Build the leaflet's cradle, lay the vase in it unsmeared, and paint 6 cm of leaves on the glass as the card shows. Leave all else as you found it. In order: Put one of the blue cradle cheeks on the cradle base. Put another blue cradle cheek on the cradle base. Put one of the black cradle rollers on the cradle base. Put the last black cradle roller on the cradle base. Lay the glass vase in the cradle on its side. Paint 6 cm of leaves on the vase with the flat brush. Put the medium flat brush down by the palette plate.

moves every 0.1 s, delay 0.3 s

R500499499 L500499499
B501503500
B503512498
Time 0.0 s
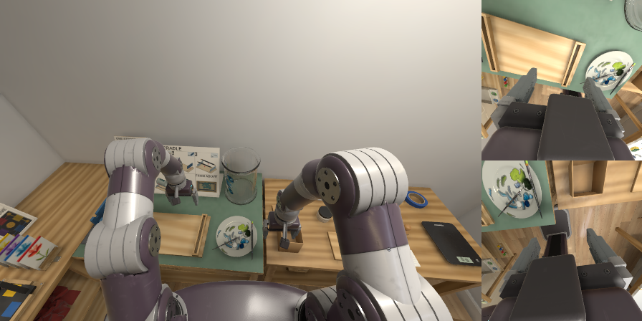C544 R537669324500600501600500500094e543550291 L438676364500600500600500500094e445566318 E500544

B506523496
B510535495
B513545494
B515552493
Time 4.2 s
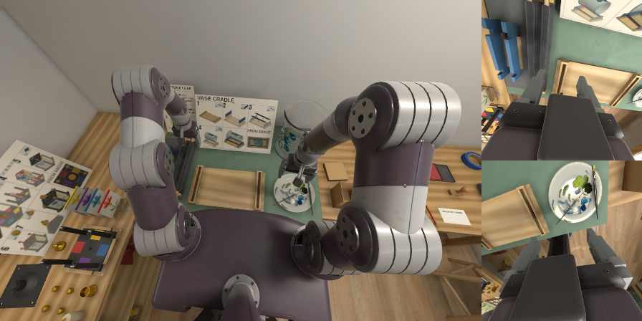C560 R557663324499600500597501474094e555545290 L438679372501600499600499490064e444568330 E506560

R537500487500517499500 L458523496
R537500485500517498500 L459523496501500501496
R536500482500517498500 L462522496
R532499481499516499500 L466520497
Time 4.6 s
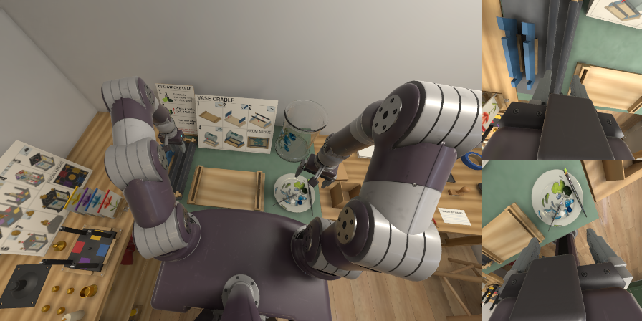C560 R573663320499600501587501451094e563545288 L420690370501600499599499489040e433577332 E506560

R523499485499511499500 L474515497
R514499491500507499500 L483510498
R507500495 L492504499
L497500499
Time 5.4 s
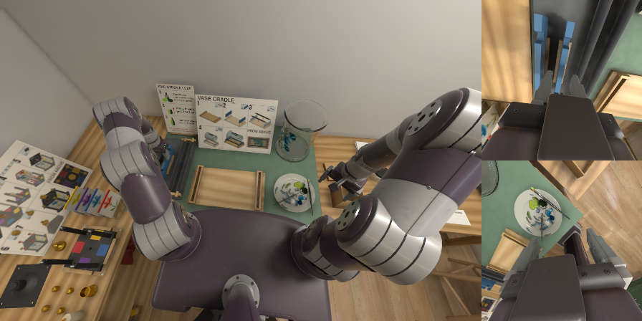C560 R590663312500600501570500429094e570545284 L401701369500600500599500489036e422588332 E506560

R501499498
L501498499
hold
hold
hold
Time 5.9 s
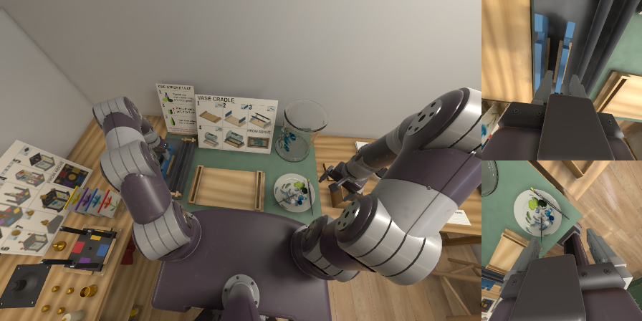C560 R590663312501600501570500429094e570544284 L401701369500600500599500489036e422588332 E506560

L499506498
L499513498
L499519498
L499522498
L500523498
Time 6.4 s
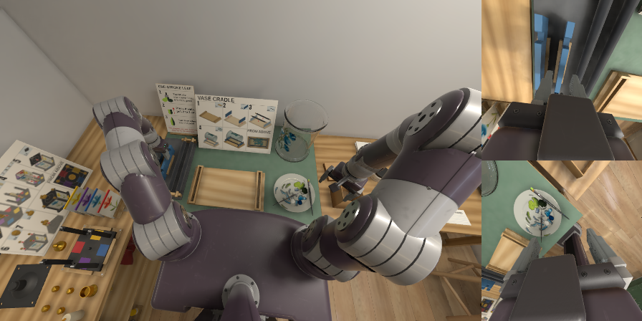C560 R590663312501600501570500429094e570544284 L401703368500600500599500489036e421590333 E506560

L501521499
L501515500
L500509499
L500504499
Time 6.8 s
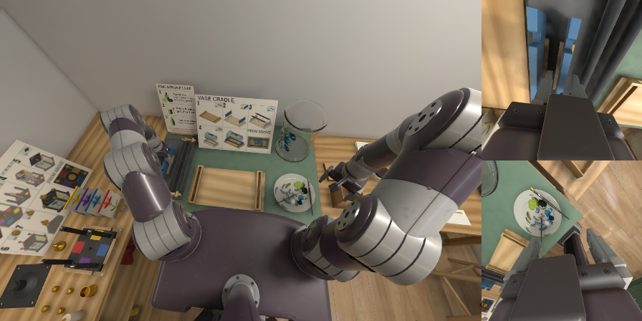C560 R590663312501600501570500429094e570544284 L401713368500600500599500489036e421599334 E506560

hold
hold
L501498499500500500464
hold
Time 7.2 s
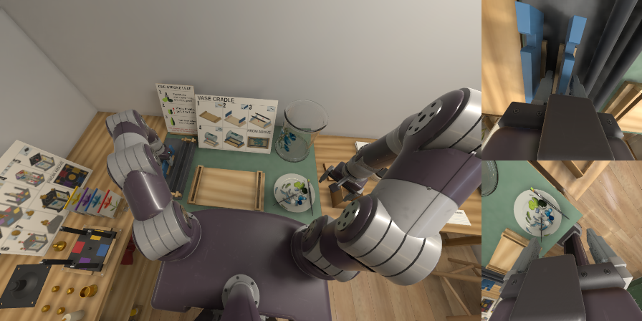C560 R590663312501600501570500429094e570544284 L401717368500600500599500489036e420601334 E506560

L500499499
hold
hold
hold
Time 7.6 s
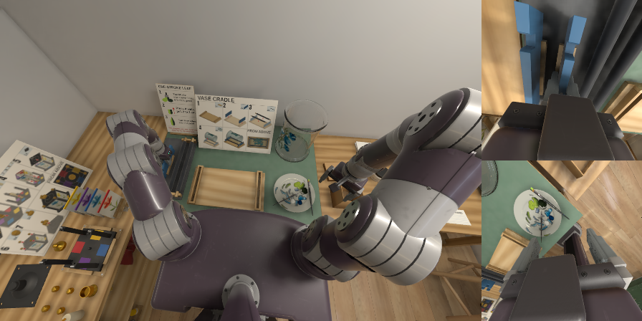C560 R590663312501600501570500429094e570544284 L401716368500600500599500489016e420601334 E506560

L500491499
L501481499
L503471498
L508467497
L520472493
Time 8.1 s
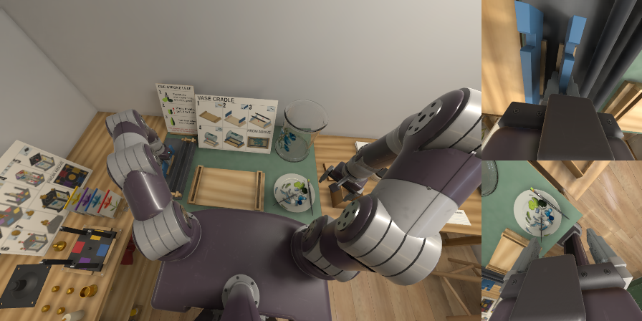C560 R590663312501600501570500429094e570544284 L401714368500600500599500489016e421598334 E506560

L532482489
L542491486
L549497483
L553499482
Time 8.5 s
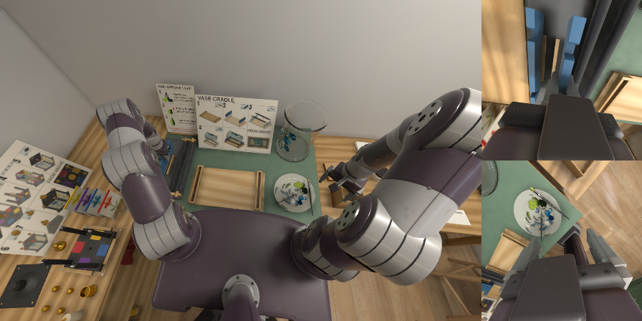C560 R590663312501600501570500429094e570544284 L406703366499600501599501490016e426585333 E506560

L554499482
L553499481
L553499481
L553499482
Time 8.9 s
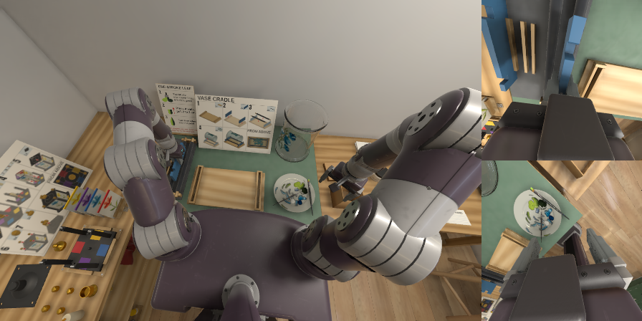C560 R590663312501600501570500429094e570544284 L427701360499600500599501490016e439579333 E506560

L553500482
L553500482
L553500482
L553499482
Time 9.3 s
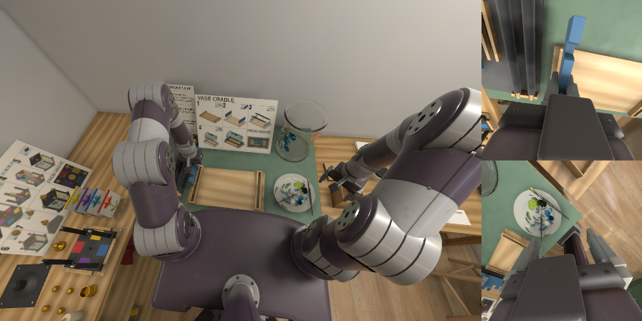C560 R590663312501600501570500429094e570544284 L447701354499600500599501490016e450577333 E506560

L553499482
L553499482
L552500481
Re500500499 L552500481e542501488
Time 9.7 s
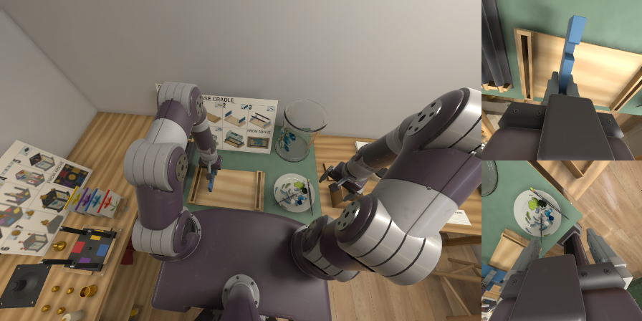C560 R590663312501600501570500429094e570544284 L472701346499600500599501490016e473576330 E506560

L552500482
L549502483
L545504485
L537508487
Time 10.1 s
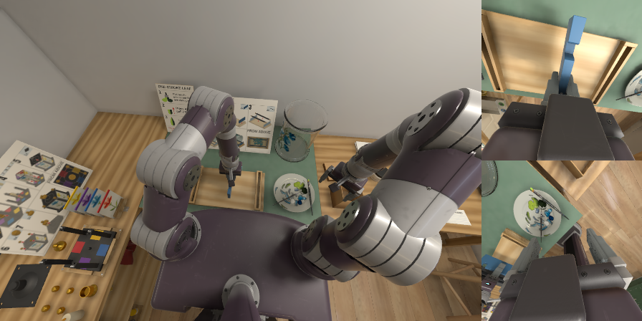C560 R590663312501600501570500429094e570545284 L495702339499600500599501490016e491576324 E506560

L530510489
L522509493
L514506495
L506503497
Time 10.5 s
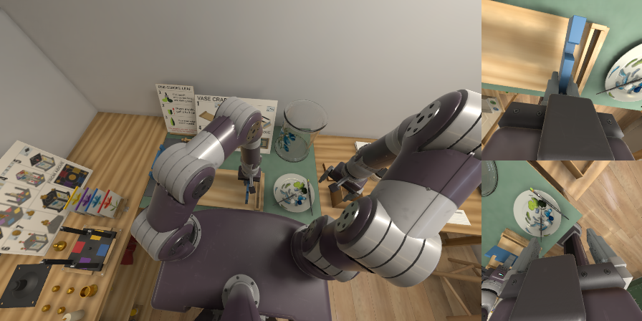C560 R590663312501600501570500429094e569545284 L513704333499600500599501490016e502580318 E506560

hold
hold
hold
hold
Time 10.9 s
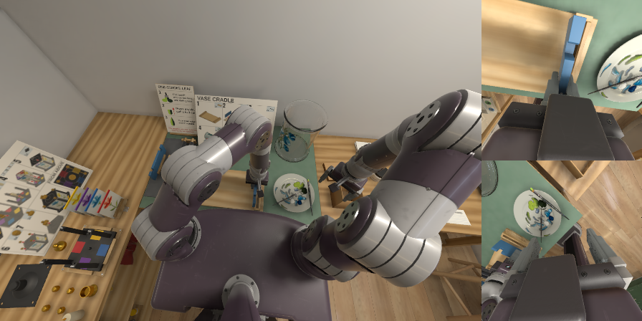C560 R589663312501600501570500429094e569545284 L518707332500600500599500489016e505582317 E506560

hold
L498500499
hold
L498499499
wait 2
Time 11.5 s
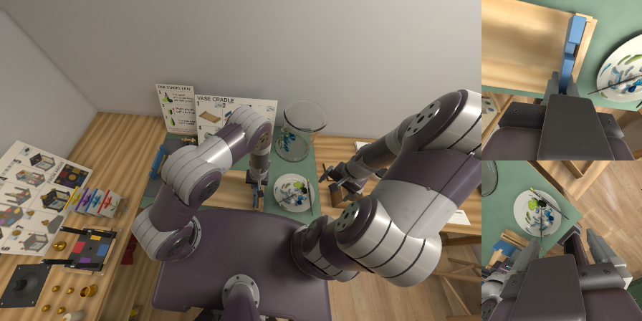C560 R590663312500600501570500429094e569545284 L518707332500600500599500489016e505583317 E506560

L501500499
L504501499501500500500
L508501499
L511502499502499500500
L508503499
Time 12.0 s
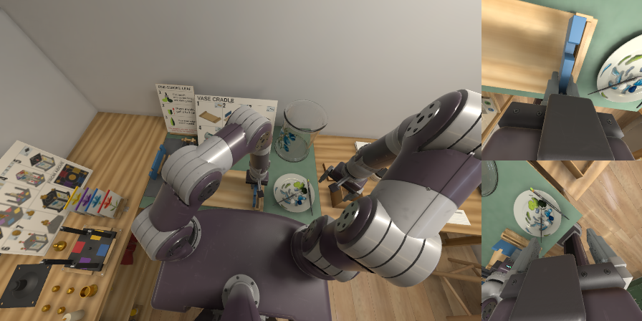C560 R590663312501600501570500429094e570545284 L519708332500600500599500490016e506583317 E506560

L504503499
L501503500
L499504499
L499504499
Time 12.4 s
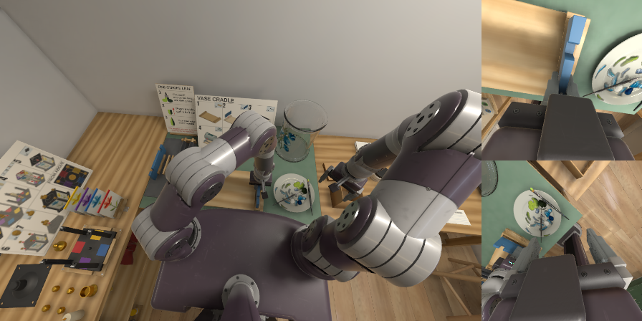C560 R589663312501600501570500429094e569545284 L522709332499600502600501490016e508585316 E506560

L499504498
L499505498
L499506498499500500500
L498508499498500500500
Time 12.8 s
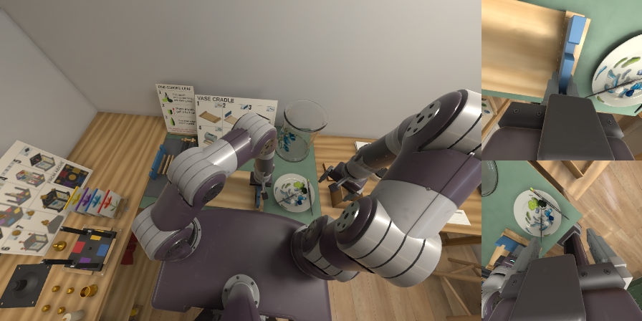C560 R590663312501600501570500429094e570545284 L522711332500600502600500491016e508587316 E506560

L498508499497500500500
L499506500
L499503500
hold
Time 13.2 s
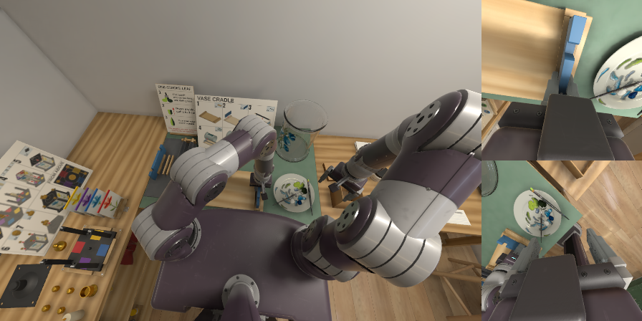C560 R589663312501600501570500429094e569545284 L522714332500600500599500490016e509589317 E506560

hold
hold
L499502499499500500510
hold
hold
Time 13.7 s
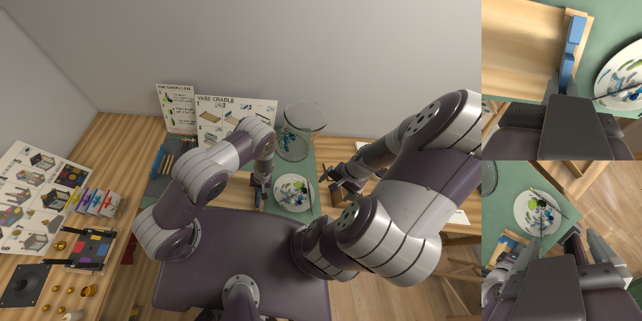C560 R590663312501600501570500429094e570545285 L523715332500600499600500490016e509591318 E506560

hold
L498496500
L498488500
L498476499
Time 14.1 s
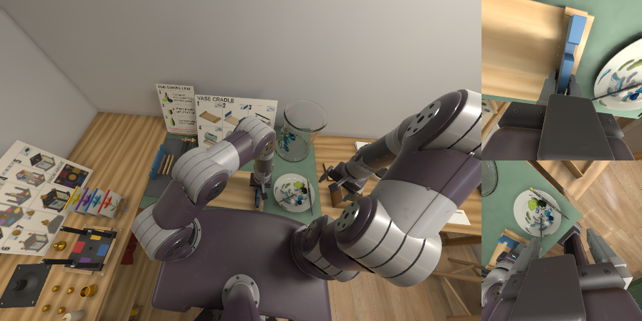C560 R590663312501600501570500429094e570545284 L523716332500600498600500490025e509591318 E506560

L498465499501500500500
L490465502
L478473505
L465484509500500500503
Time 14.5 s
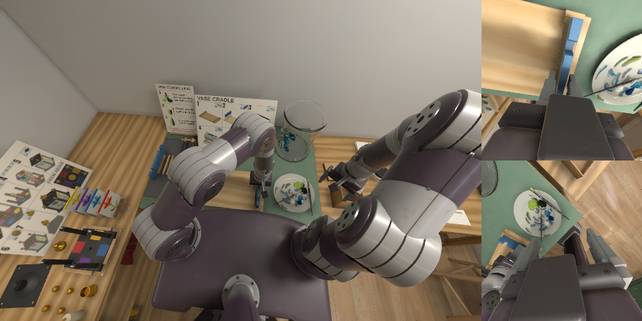C560 R589663312500600501570500429094e569545284 L522706332500600499599500490026e507583316 E506560

L455493513
L450497514
L448498514
L448498514
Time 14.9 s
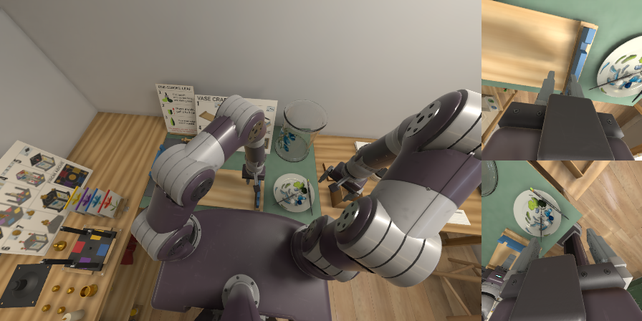C560 R589663312500600501570500429094e569545284 L509699336500600499599499490029e497574319 E506560

L448499513
L448499514
L447498514
L447498514500500501503
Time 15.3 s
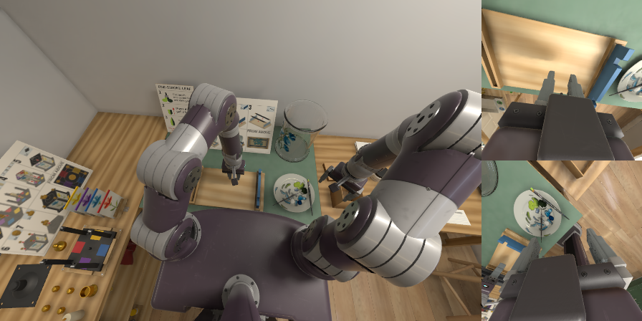C560 R590663312500600501570500429094e570545284 L490698341501600499599499490029e485573325 E506560

L448499514
L448499514501500501500
L448498514
L448498514
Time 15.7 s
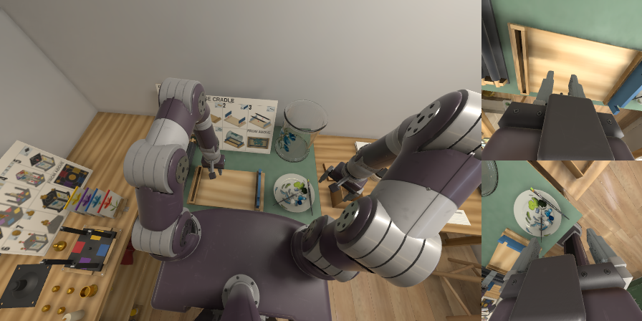C560 R590663312500600501570500429094e570545284 L468698347501600499599499490032e468572330 E506560

L448498515
L448498515500500501503
L448498514
L448499514
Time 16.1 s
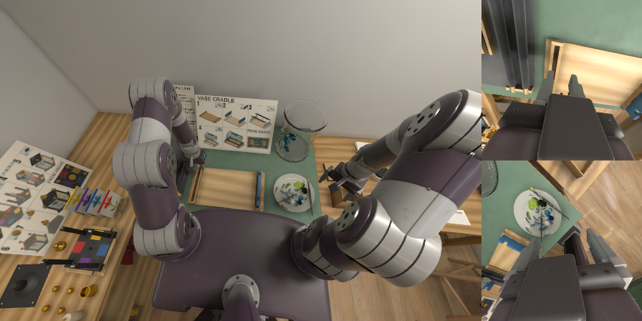C560 R590663312501600501570500429094e570545284 L444697354501600500599499490032e447574332 E506560

L448499514
L449499514501500501500
L451500513
L454502512
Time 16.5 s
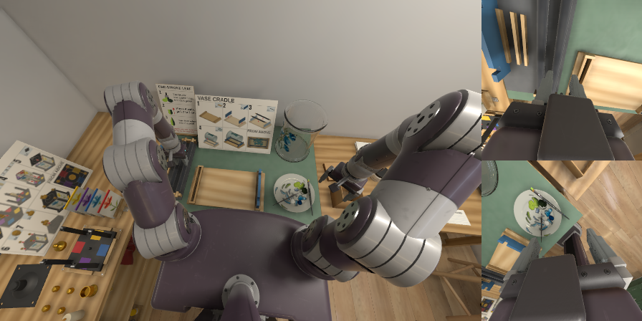C560 R590663312501600501570500429094e570545284 L422697360501600499599499490035e433577331 E506560

L457505512
L460507511
L463508510
L469507508
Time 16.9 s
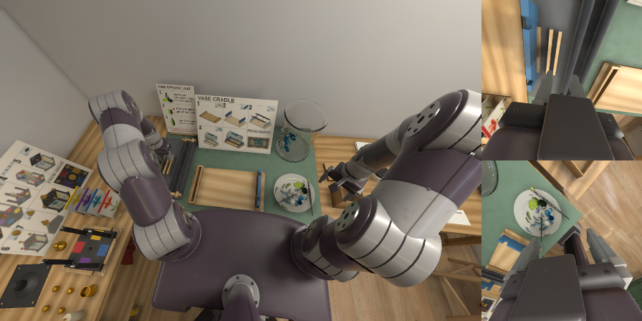C560 R590663312501600501570500429094e570545284 L405698365501600500599499490035e425582331 E506560

L477505506
L487502503
hold
L499499499
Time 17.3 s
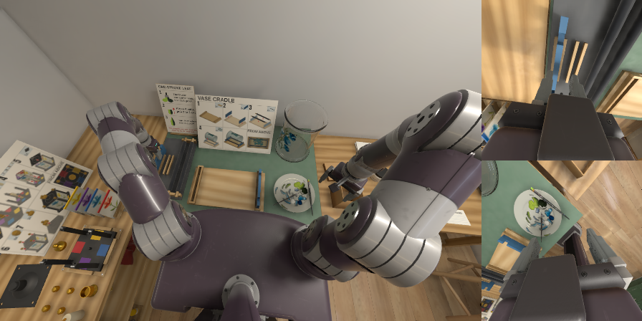C560 R590663312501600501570500429094e570545284 L389701369501600500599499490035e416592331 E506560

hold
hold
hold
L501499499
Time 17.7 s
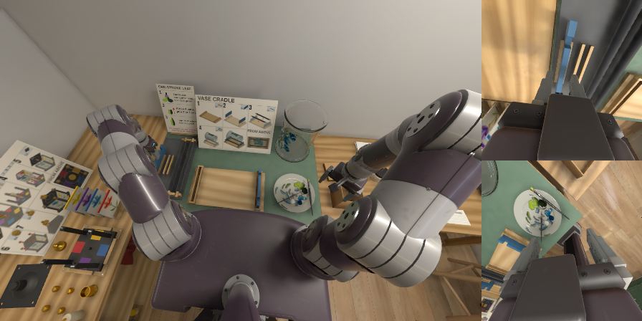C560 R590663312501600501570500429094e570545284 L388702370500600500599500490035e415593330 E506560

L502499499
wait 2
L501498499
hold
L501500499
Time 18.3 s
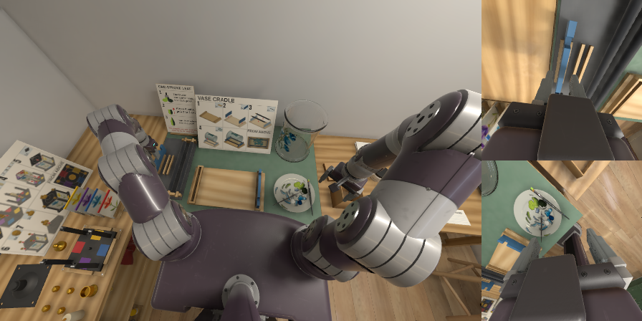C560 R590663312501600501570500429094e570545284 L388702370500600500599500490035e415593331 E506560

L501506499500501500500
L501513499
L501518499
L500521499
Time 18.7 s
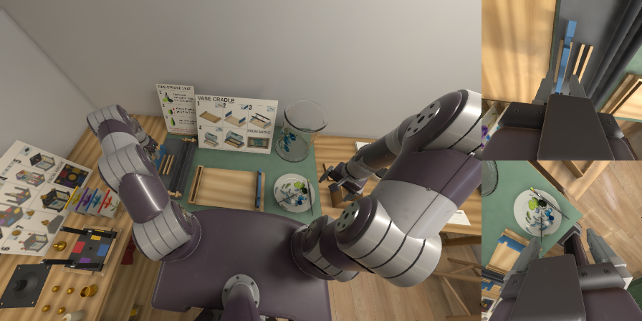C560 R590663312501600501570500429094e570545284 L388702370500600500599500490035e415593331 E506560

L500522498
L500520499
L501515499
L501509499
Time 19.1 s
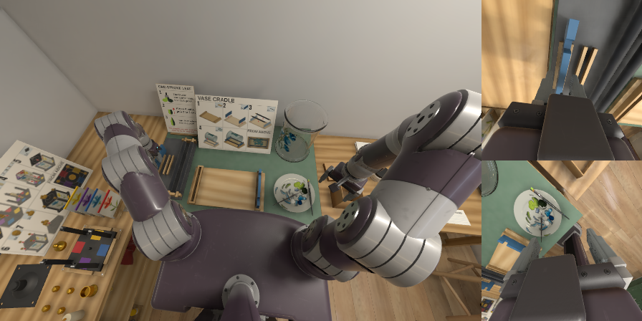C560 R590663312501600501570500429094e570545284 L388712369500600500599500489035e415602332 E506560

hold
hold
L501499499500500500465
hold
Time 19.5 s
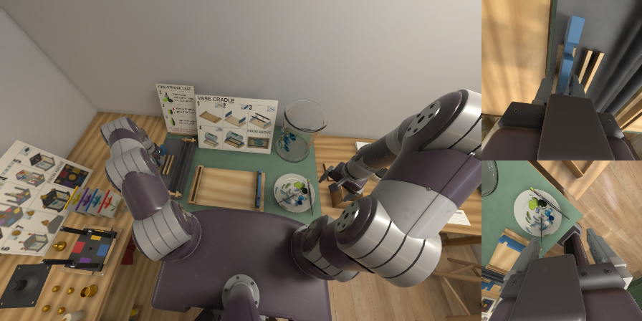C560 R590663312501600501570500429094e570545284 L388717369500600500599500489035e414606332 E506560

hold
L500499499
hold
hold
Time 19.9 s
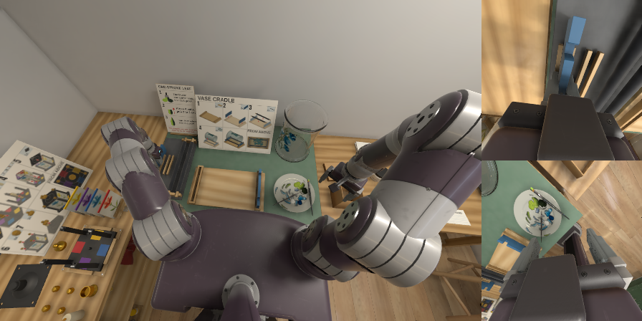C560 R590663312501600501570500429094e570545284 L388717369500600500599500489016e414607332 E506560

L500491499
L501483499
L502473498
L506468496
L514471491
L524479485
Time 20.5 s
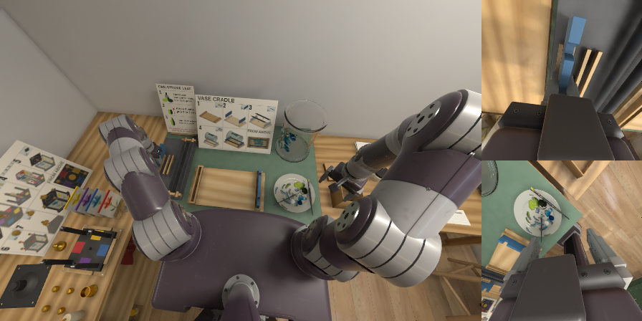C560 R590663312501600501570500429094e570545284 L389712369500600500599500489016e415600331 E506560

L535489480
L542495476
L545498474
L546499473
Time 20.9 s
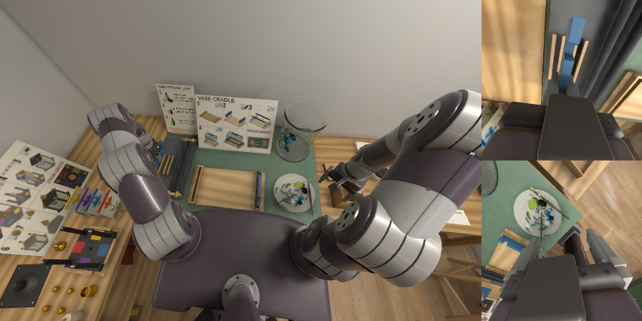C560 R590663312501600501570500429094e570545284 L396702365500600500599501489016e420587330 E506560

L546499473
L545499473
L541502475
L537505478
